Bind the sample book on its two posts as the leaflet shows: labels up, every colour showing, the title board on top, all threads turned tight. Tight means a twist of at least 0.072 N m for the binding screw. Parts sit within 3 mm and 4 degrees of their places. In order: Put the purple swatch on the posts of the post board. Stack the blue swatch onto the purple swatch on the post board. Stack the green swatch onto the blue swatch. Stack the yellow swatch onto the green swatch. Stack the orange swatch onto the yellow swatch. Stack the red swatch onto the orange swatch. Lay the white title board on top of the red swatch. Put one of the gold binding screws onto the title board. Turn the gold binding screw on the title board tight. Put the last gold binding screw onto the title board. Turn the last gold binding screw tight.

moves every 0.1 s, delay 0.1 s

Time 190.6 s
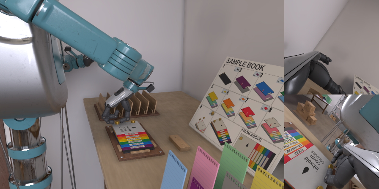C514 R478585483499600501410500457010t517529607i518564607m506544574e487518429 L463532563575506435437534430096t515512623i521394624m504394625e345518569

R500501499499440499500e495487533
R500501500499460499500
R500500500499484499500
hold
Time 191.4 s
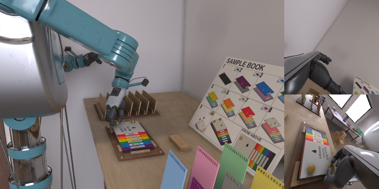C514 R478585483500600500458500409008t517530607i518564608m506544574e485514443 L463532563575506435437534430096t515512623i521394624m504394625e346518569

R500500499500505500500t500499500i500494500
R500500499500508500500t500499499i500499499
R500500500500514500500t501502498i501498498m500500499
R500501501500532500500t501506497i501496497m500500497
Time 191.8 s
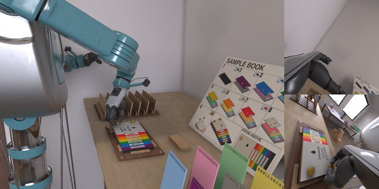C514 R478585483500600500450500414006t517530607i518559608m506544574e485514442 L463532563575506435437534430096t515512623i521394624m504394625e346518569

R500501501500550500500t501507497i501495497
R501500500500559500500t500505498i500496498m500500497
R501500500501560500500m500500497e505512454
R501500500501560500500i501495498m500500497
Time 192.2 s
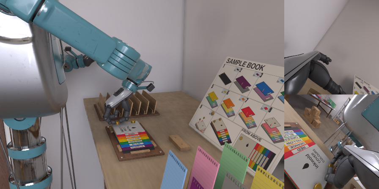C514 R478585484500600500405500468004t517533606i518559607m506544570e486518432 L463532563575506435437534430096t515512623i521394624m504394625e346518569

R501500500500561500500t501507497i501493497m500500497
R501501500500561500500m500500497
R501501499501560500500e487511444
R501501499501559500500m500500497
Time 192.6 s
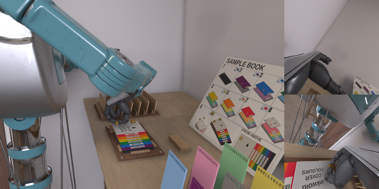C514 R479585484501600499415501553004t517533606i518559607m506544567e485524410 L463532563575506434437534430096t515512623i521394624m504394625e345518569

R501501499501558500500
R501501499501558500500
R500501499501557500500i501493497m500501498
R500500499501558500500e452531487
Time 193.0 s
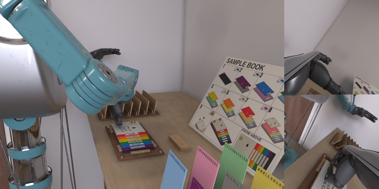C514 R479585484500600499484501599004t518533606i518559607m506544564e477528392 L463532563575506434437534430096t515512623i521394624m504394625e345518569

R500500499501560500500
R500500499500561499500
R500500499500559499500
R500500499500542499500
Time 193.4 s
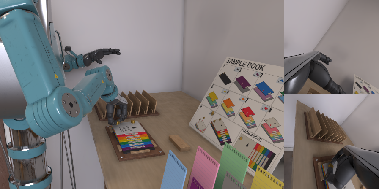C514 R479585483499600500564501576004t518533606i518559607m506545563e455542391 L463532563575506434437534430096t515512623i521394624m504394625e345518569

R500500499500518499500
hold
R500500500
Rt500505497i501494497
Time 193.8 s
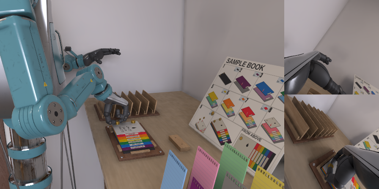C514 R479585483500600500582500557004t518533606i518559607m506545563e444547398 L463532563575506435437534430096t515512623i521394624m504394625e345518569

R500500500500496500500t500502499i500497499
R500500500500489500500t500499500i500501500
R500500501500471500500
R500499501500452500500t500498500i500502500
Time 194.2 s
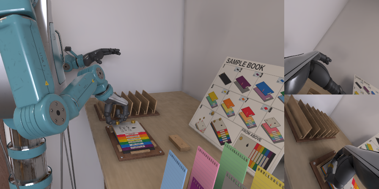C514 R479585483500600500574500567005t518533606i518560608m506545563e446547396 L463532563575506435437534430096t515512623i521394624m504394625e345518569

R500498501500442500500t500497501i500502500
R501498501500439500500t500496500i500503500
R501498501500440501500t500498500m500500502
R501498500500441501500i500502500m500499506
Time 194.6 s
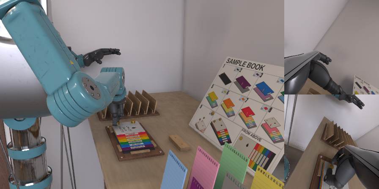C514 R479585483501600499501501600010t518529607i518563608m506545563e467534389 L463532563575506435437534430096t515512623i521394624m504394625e345518569

R500499500501441501500m500498507
R499499501501439502500i499501500m500499507
R499499502500438501500m500500506
R498498502500438501500
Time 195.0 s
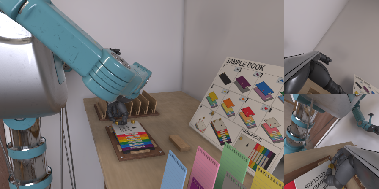C514 R479585483501600500424500565010t518529607i518564608m506543571e484523400 L463532563575506435437534430096t515512623i521394624m504394625e346518569

R498499501500438501500
R498499500499438500500
R499500500499438500500m500500501
R499501500499438500500
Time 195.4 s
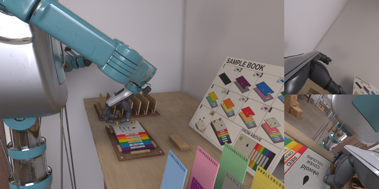C514 R478585483500600501402500481010t518529607i517565608m506543574e488519423 L463532563575506435437534430096t515512623i521394624m504394625e345518569

R499501500499438499500
R499501499500439499500e495487534
R500501499499456500500
R500500500499480500500
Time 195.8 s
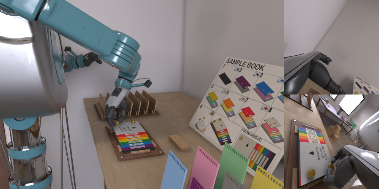C514 R478585483499600501451500413010t518529606i517565608m506543574e486514440 L463532563575506435437534430096t515512623i521394624m504394625e345518569

R500500500
hold
Rt499501500i500499500
Rt500505500i501495500
R500500500500501500500t500505500
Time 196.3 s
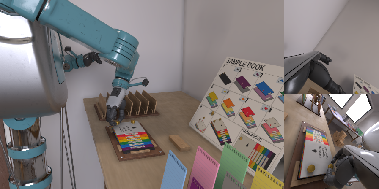C514 R478585483499600500459500409010t518529606i518564608m506543574e486513443 L463532563575506435437534430096t515512623i521394624m504394625e346518569

R500500500500502500500i501495500
R500500500500504500500t500498500i500500499
R500500500500507500500t500501498i500498498m500500499
R500501500500511500500t500504497i500496497m500500497
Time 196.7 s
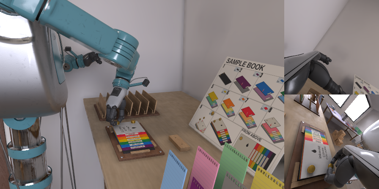C514 R478585483499600500455500411006t518531607i518560608m506543574e486513442 L463532563575506435437534430096t515512623i521394624m504394625e346518569

R500501500500527500500t501506497i501494498
R500500501500546500500i501495498m500500497
R500500501500557500500t501506498i501494498m500500497
R501500500500559500500i501493498m500500497e506511457
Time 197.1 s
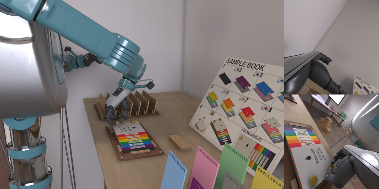C514 R478585484500600500418500443004t518533606i519559607m506543571e486515437 L463532563575506435437534430096t515512623i521394624m504394625e346518569

R501501500500560500500m500500497
R501501500500560500500m500500497
R501501500500560500500
R501501499500560500500m500500497e489510443
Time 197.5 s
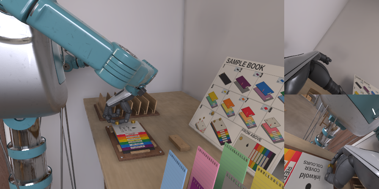C514 R479585484500600500404500527003t518533606i518559608m506543567e487521418 L463532563575506434437534430096t515512623i521394624m504394625e345518569

R501501499501560500500
R501502499501558500500
R500501499501557500500t500506497i501493496m500501498e468520462
R500501499501557500500
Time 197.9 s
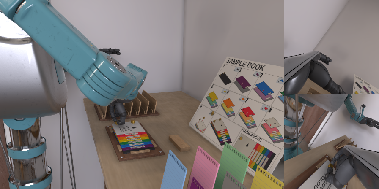C514 R479585484500600499458500591003t518533606i518559608m506543565e481525396 L463532563575506434437534430096t515512623i521394624m504394625e345518569

R500501499500558500500e451533484
R500501499500559499500
R500501499500560499500
R500501499500561499500
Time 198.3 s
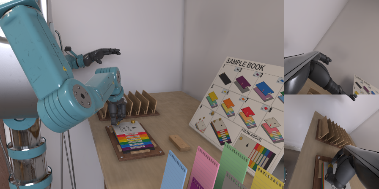C514 R479585483499600500541500591004t518533606i518559608m506544563e462538389 L463532563575506434437534430096t515512623i521394624m504394625e345518569

R500501499500548499500
R499500499500524499500
R500500499499507499500
hold
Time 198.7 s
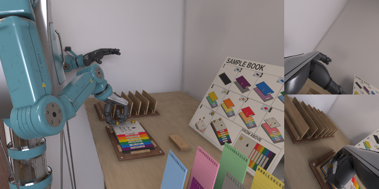C514 R479585483500600501582500557004t518533606i518559608m506544563e443548398 L463532563575506435437534430096t515512623i521394624m504394625e345518569

hold
R500501500500494500500t500503498i501496498
R500501500500485500500t499500500i500499500
R500500501500467500500t500499500i500501500
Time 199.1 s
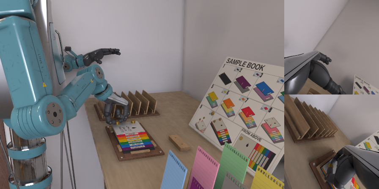C514 R479585483500600500579500561004t518533606i518559608m506544563e443548398 L463532563575506435437534430096t515512623i521394624m504394625e345518569

R500499501500449500500t500498500i500502500
R500498501500440500500t500497500i500502500
R500498501500439500500t500496500i500503500
R500498501500440501500t500498500i500503500m500500501
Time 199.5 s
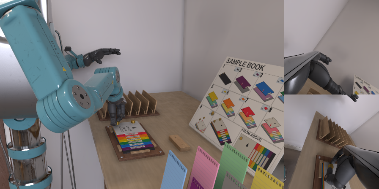C514 R479585483501600499518501598007t518531606i518561608m506544563e462538389 L463532563575506435437534430096t515512623i521394624m504394625e345518569

R501498501500441501500m500499505
R501499501501441501500m500500506
R499499501501439502500m500500506
R498499502500438501500m500500506
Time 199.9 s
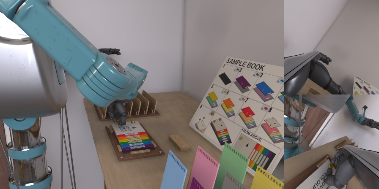C514 R479585483501600500437501578010t518529606i518564608m506544568e481525396 L463532563575506435437534430096t515512623i521394624m504394625e345518569

R498499502500438501500
R498499501499438501500m500500503
R498499500499438500500m500500502
R498500500500438500500
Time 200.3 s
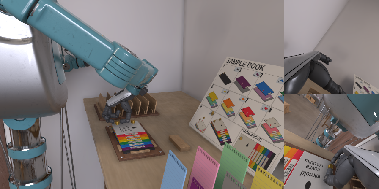C514 R479585484500600501400500500010t518529606i518564608m506544573e488520418 L463532563575506435437534430096t515512623i521394624m504394625e345518569

R499501499500438500500
R499501499499438499500
R500501500499440499500e495487533
R500500500499460499500
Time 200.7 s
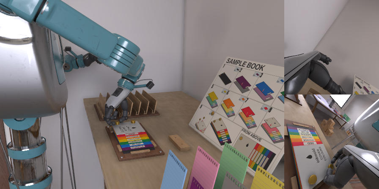C514 R478585483499600501438500422010t518529606i518564608m506544574e486516437 L463532563575506435437534430096t515512623i521394624m504394625e345518569

R500500500499484499500
hold
hold
R499500501500501500500t500502500i500498500
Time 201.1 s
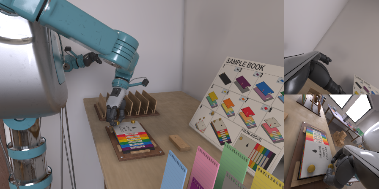C514 R478585483500600500459500409010t518529606i518564608m506544574e486513442 L463532563575506435437534430096t515512623i521394624m504394625e345518569

Rt500505500i500495500
R499500501500502500500
R500500500500504500500t500504500i500495500
R500500500500508500500t500499499i500499499
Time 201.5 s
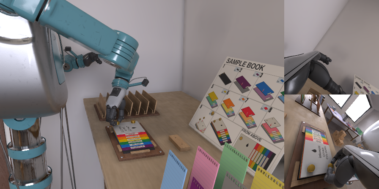C514 R478585483500600500457500410005t518532607i518560608m506544574e486514443 L463532563575506435437534430096t515512623i521394624m504394625e345518569

R500500500500515500500t500502498i501497498m500500498
R500501501500533500500t500505497i501495496m500500497
R500500501500550500500t501506497m500500497
R501500500500558500500t501507498i501494498m500500497e506510463
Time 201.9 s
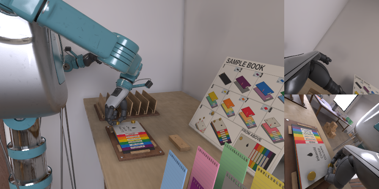C514 R478585484500600500428500431004t517533606i518559607m507544572e486515440 L463532563575506435437534430096t515512623i521394624m504394625e345518569

R501500500501560501500m500500497
R501500500501560500500m500500497
R501501500500560500500t501507497i501493497m500500497
R501501499500560500500m500500497e492512443
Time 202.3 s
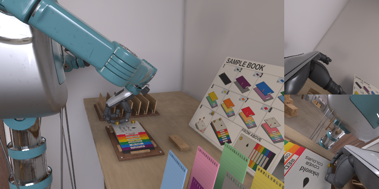C514 R479585484501600500401501511003t517533606i519559608m507544568e487520422 L463532563575506434437534430096t515512623i521394624m504394625e345518569

R501501499501560500500
R500501499501559500500m500500497
R500501499501558500500
R499501499501557500500e465521465
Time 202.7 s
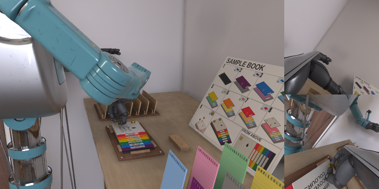C514 R479585484501600499445501584003t517533606i518559608m507544565e482525399 L463532563575506434437534430096t515512623i521394624m504394625e345518569

R499501499501557500500m500501498e453530476
R498501499501558500500
R498501500501560500500
R498501500500560500500
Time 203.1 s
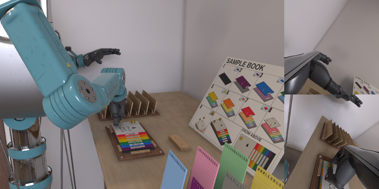C514 R480585483500600500526500597004t517533606i518559608m507545563e465536389 L463532563575506434437534430096t515512623i521394624m504394625e346518569

R498500500500559499500
R498500500500541499500
R499500500500518499500
hold
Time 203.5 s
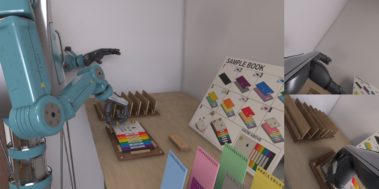C514 R479585483500600501582500558004t517533606i518559608m507545563e442548397 L463532563575506435437534430096t515512623i521394624m504394625e346518569

hold
R499500501499494500500t501506497i501494497
R500500501499485500500t500502499i500498499
R500500501500467500500t500499500i500501500
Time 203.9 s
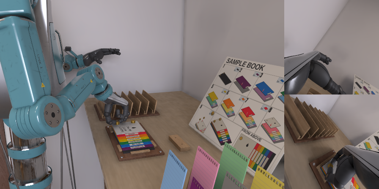C514 R479585483500600500579500562004t517533606i518559608m507545563e442548398 L463532563575506435437534430096t515512623i521394624m504394625e345518569

R499499502500450500500
R500498501500441500500t500497501i500502500
R501498500500439500500t500497500i500502500
R501498500501440501500t500496500i500503500
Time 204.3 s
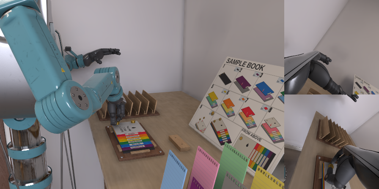C514 R479585483501600499518501598007t517531607i518561608m507545563e461539390 L463532563575506435437534430096t515512623i521394624m504394625e345518569

R501499501501441501500t500498500
R500499501500441501500i500502500m500500502
R499499501500439501500m500499506e526487544
R499499501500438501500
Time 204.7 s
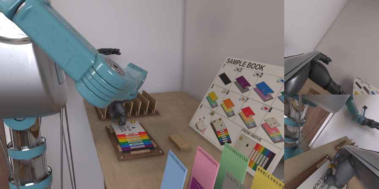C514 R479585483501600500437501578011t517529607i518564608m507545564e480526396 L463532563575506435437534430096t515512623i521394624m504394625e346518569

R498499501500438501500m500500506
R498499501499438500500m500500506
R499499500499438500500
R499500500499438500500
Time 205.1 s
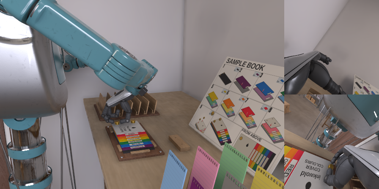C514 R478585484500600501400500499010t517529607i518564608m507544572e487522418 L463532563575506435437534430096t515512623i521394624m504394625e345518569

R499501500499438500500m500500502
R499501499499438499500e496485541
R500501499500441499500
R500500500499461499500
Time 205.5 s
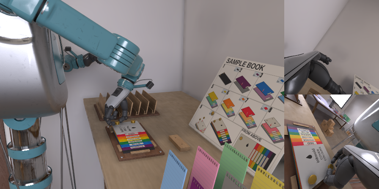C514 R478585483499600501438500422010t517529607i518564608m507544574e486516438 L463532563575506435437534430096t515512623i521394624m504394625e345518569

R500500500499484500500
hold
hold
R500500500500501499500t500503500i500497500
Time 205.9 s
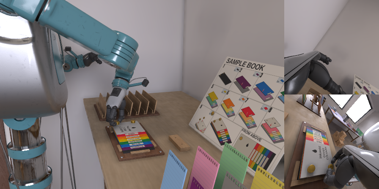C514 R478585483499600500459500409010t517529607i518564608m507544574e485514442 L463532563575506435437534430096t515512623i521394624m504394625e345518569

Rt500505500i500494500
R500500500500503500500
R500500500500505500500t500499499i500499499
R500500500500508500500t500501498i500499498m500500499
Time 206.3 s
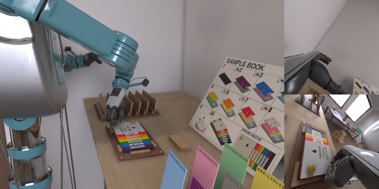C514 R478585483500600500456500410005t517532607i518560609m507544574e485514442 L463532563575506435437534430096t515512623i521394624m504394625e345518569

R500500500500514500500t501504497i501497497m500500497
R500500500500532500500t501507497i501494497
R500500501500550500500i501495498m500500497
R500501500500559500500t501506498i501494498m500500497e505511463
